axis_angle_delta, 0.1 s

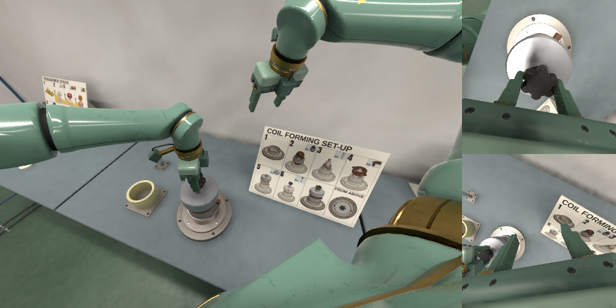R 440 -304 416, 41 -7 -91, -11 -99 3, 70. L 421 -69 220, -1 0 -100, 92 -40 0, 49. Base. Camera 112 -37 617, 65 -31 -69, -44 -90 0

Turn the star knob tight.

right position: -0.1 0.1 0.1; rotation: -0.69 -0.72 0.01 0.1
left position: -0.2 0.2 0.2; rotation: -0.01 -0.03 -1.00 14.6; gripper: 4.4
base: 0.0 0.0 0.0
